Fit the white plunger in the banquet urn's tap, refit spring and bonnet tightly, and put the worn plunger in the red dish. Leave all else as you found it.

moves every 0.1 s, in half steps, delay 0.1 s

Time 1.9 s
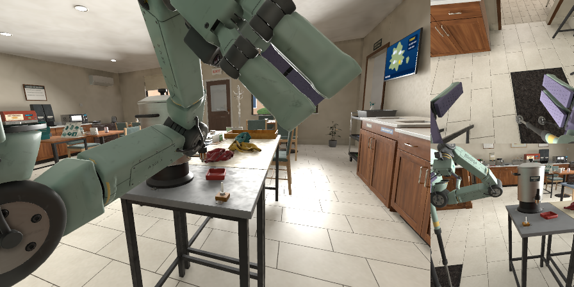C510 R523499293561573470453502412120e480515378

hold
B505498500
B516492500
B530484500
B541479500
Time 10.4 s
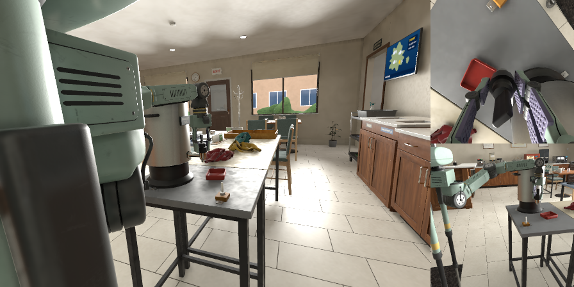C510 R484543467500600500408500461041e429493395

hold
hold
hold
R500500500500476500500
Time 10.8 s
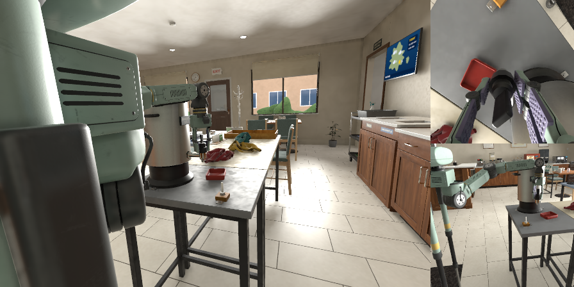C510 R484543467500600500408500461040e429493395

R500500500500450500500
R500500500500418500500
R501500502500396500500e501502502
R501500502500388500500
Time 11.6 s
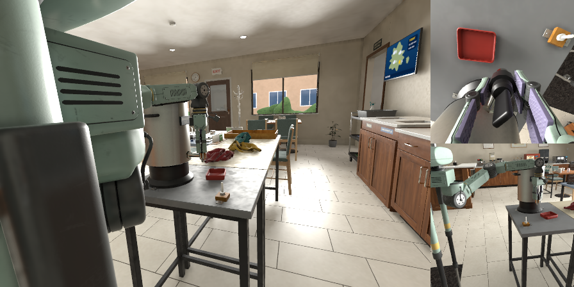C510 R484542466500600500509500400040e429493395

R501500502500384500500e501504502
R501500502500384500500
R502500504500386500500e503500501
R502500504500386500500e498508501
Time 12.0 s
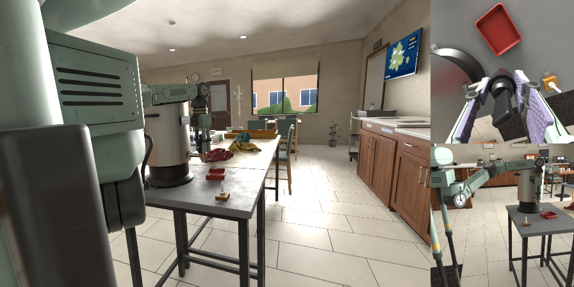C510 R484542466500600500581500441040e429492395

R502500504500386500500
R502502504502384499500e500500500
R502502504502394499510e498504501
R500502504500430500508
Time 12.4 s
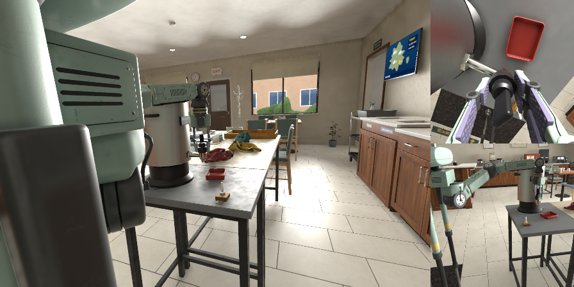C510 R484542466500600500598500519040e430492395

R499500503500480500500
R500500500500540500500
R500500500502586499500
R500500500502608499500
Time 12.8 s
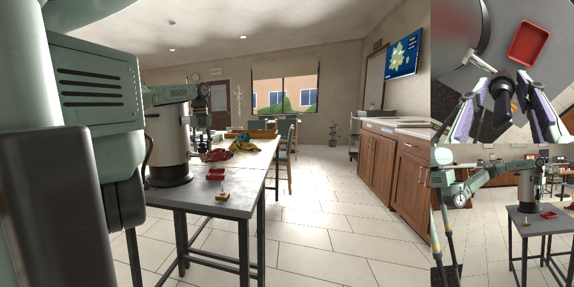C510 R484543467500600500598500519048e430493396

R500500500500616500500
R500500500500614500500
R500502500500612500500
R500500500500614500500
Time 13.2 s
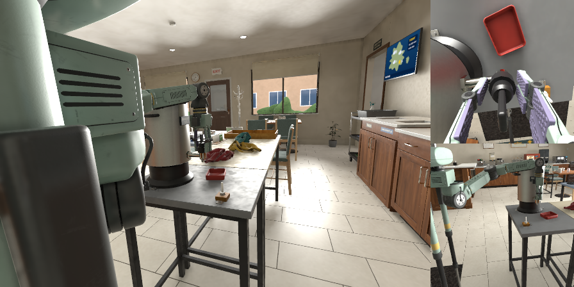C510 R484543467500600500581500441048e429497397

R500500500500616500500
R500500500502616499500
R500500500502612499500
R500500500500612500500
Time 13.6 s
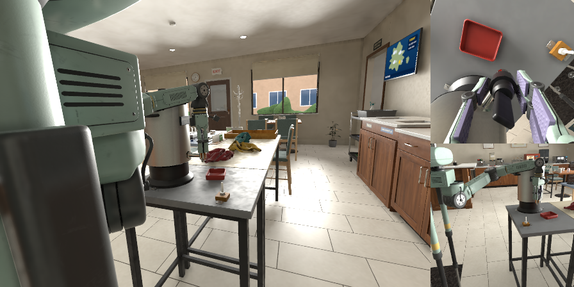C510 R484542467501600500510500401048e428500398

R500500500500614500500
R500500500500614500500
R500500500501612502500
R502500499500612500500
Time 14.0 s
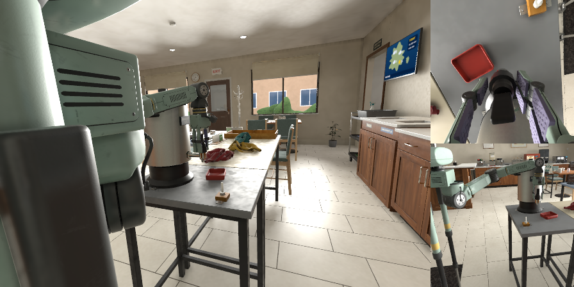C510 R484542467500600500434500425048e428502398

R502500499500614500500
R500500500500614500500
R500500500500614500500
R500500500500612500500
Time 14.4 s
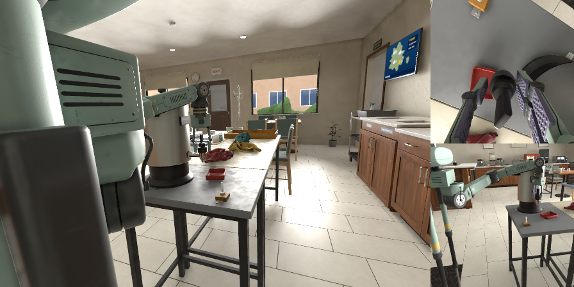C510 R484542467500600500400500499048e428504399

R500502500500606500486
R500500500500568500500
R500500500500516500500
R498498501500458500500
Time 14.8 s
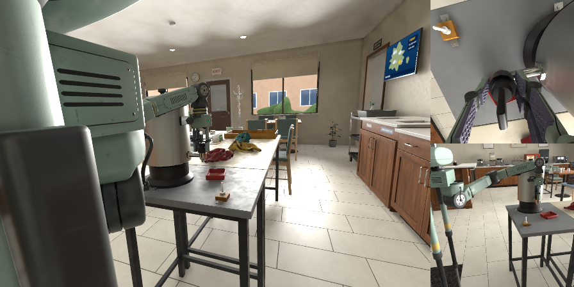C510 R484543467500600500417500556041e428506400

R500498500500412500500
R500498500500390500500
R500498500500388500500
R500500500500388500490
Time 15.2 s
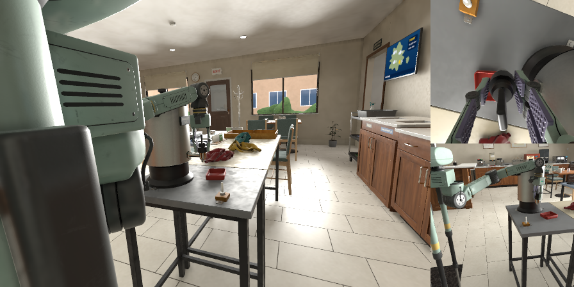C510 R484543467500600500400500497040e428505399

R500500500500388500500
R500500500500388500500
R501500502500386500500
R501500502500388500500
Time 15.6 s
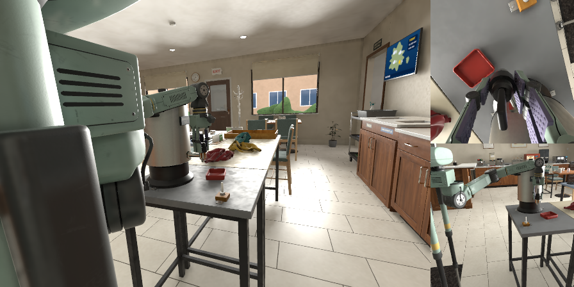C510 R484542467500600500434500425040e428503398

R501500502500386500500
R501500502500388500500
R501500502500386500500
R501500502500386500500
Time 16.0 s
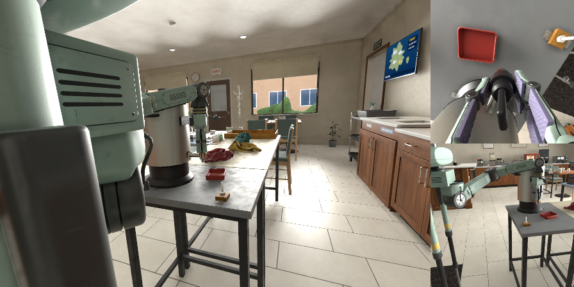C510 R484542466500600500512500401040e428500398

R501500502500388500500
R501500502500386500500
R501500502500386500500
R501500502500386500500
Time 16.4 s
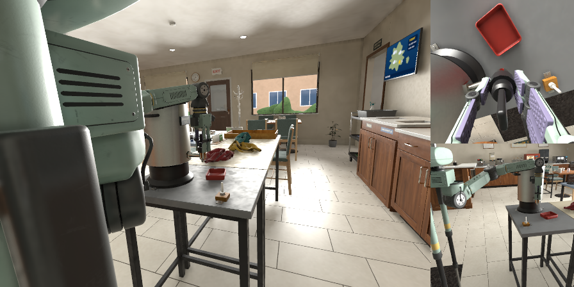C510 R484542466500600500581500442040e428498397

R501500502500388500500
R501500502500386500500
R501500502500396500500
R501500502502430499500
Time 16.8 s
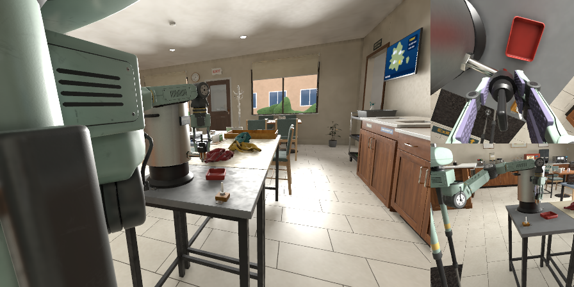C510 R484542466500600499598500519040e429494396

hold
R501500502500496500500
hold
hold
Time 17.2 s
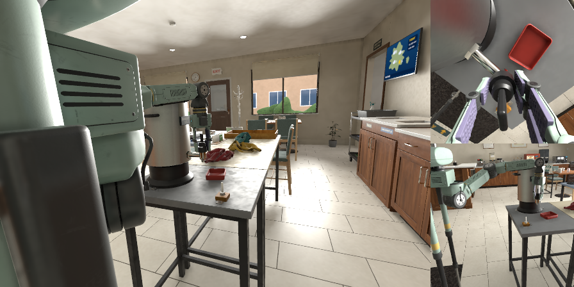C510 R484542466500600500592500540040e429493395

R501500502500500500510
R501500502500508500508
R501500502502546499500
R500500500502588499500
R500500500500608500500
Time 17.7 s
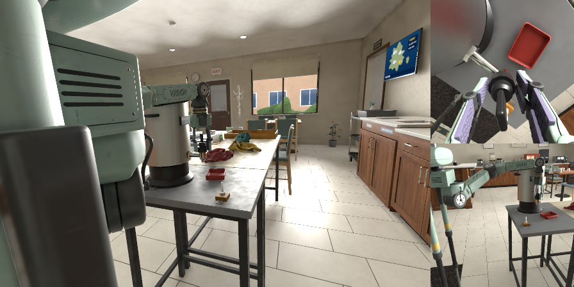C510 R484542467500600500596500527048e429494395

R500500500500614500500
R500502500500612500500
R500500500500612500500
R500500500501616502500
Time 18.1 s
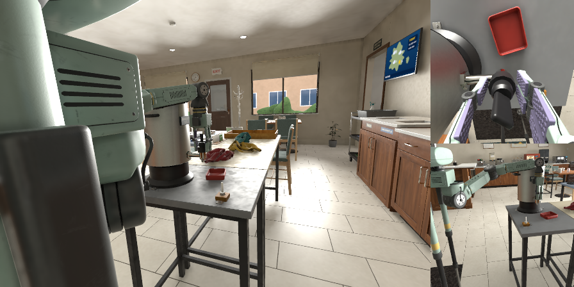C510 R484542467501600500586499450048e428497397

R500500500500614500500
R500500500500612500500
R500500500500614500500
R500502500500614500500
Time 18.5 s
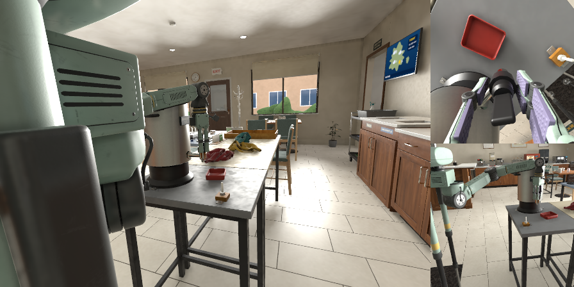C510 R484542467500600500521500402048e428500398

R500500500500614500500
R500500500500614500500
R500500500500614500500
R500500500500612500500
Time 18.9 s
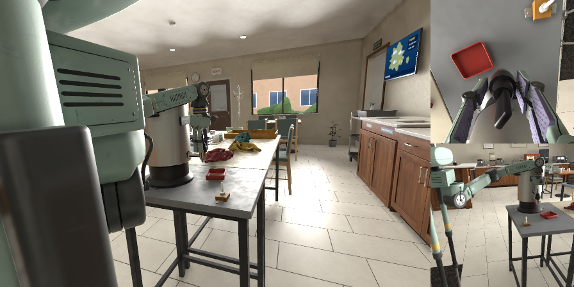C510 R484542467500600500441500419048e428502399

R500500500500614500500
R500500500500616500500
R500500500500614500500
R500500500500612500500
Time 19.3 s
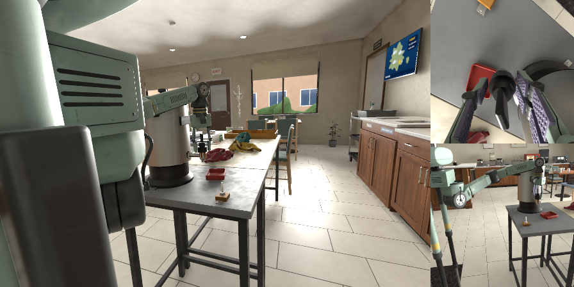C510 R484542467500600500401500489048e428505399

R500500500500606500486
R500500500500570500500
R500500500500518500500
R500500500500458500500
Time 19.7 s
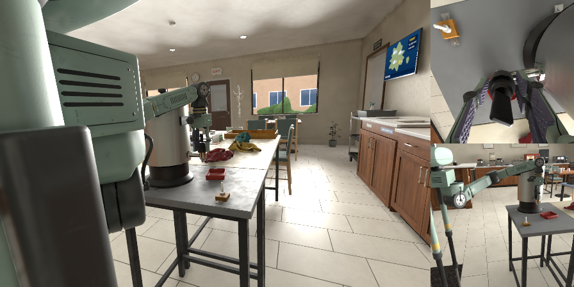C510 R484542467500600500417500555042e428506400

R500500500500412500500
R500500500500390500500
R500500500500386500500
R500500500500384500490
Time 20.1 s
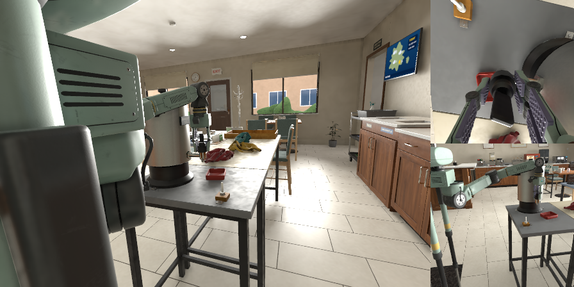C510 R484542467500600500400500508040e428505399

R500500500500386500500
R500500500500388500500
R500500500500386500500
R500500500500388500500
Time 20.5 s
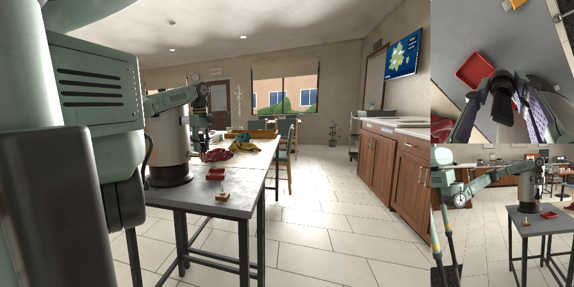C510 R484542467500600500427500431040e428503398

R500500500500386500500
R502500499500386500500
R503500501500386500500
R503500501499384498500
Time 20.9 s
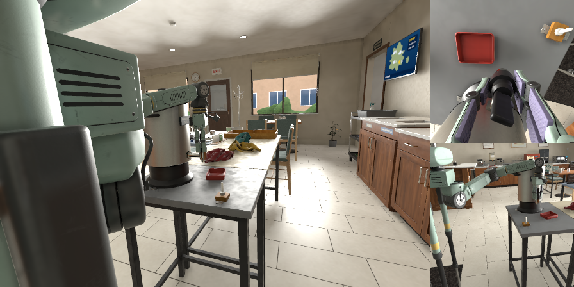C510 R484542466500600500500500400040e428500398

R501500502499386498500
R501500502500388500500
R501500502500386500500
R501500502500384500500
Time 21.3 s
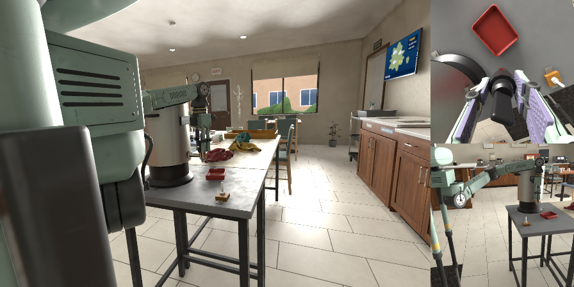C510 R484542466500600500574500433040e429498397

R501500502500388500500
R501500502500388500500
R501500502502394499510
R501500502502430499508
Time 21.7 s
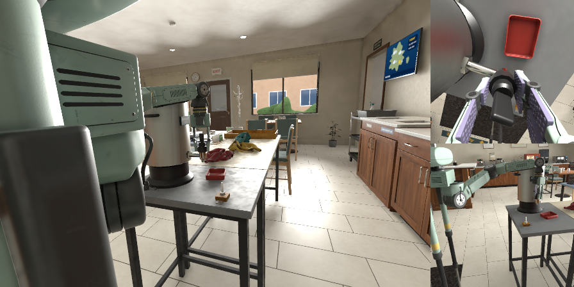C510 R484542466500600499600500510040e429495396

R501502502500480500500
R501502502500542500500
R500500500500588500500
R498500501500608500500
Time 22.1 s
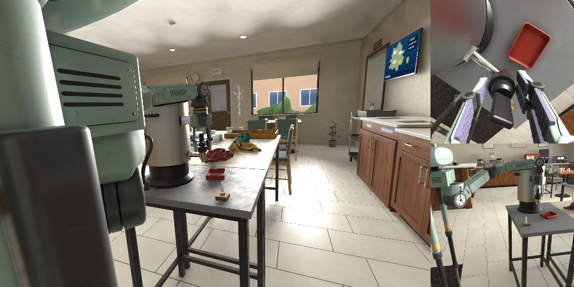C510 R484542467500600500596500527048e429494396

R498500501500614500500
R500500500500612500500
R500500500500614500500
R500500500500612500500
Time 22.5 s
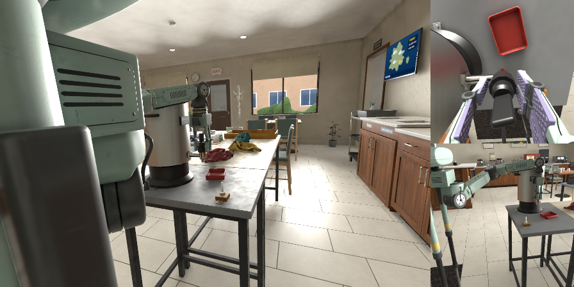C510 R484542467500600500586500449048e429497397

R500500500502612499500
R500500500502614499500
R500500500500614500500
R502500499500612500500
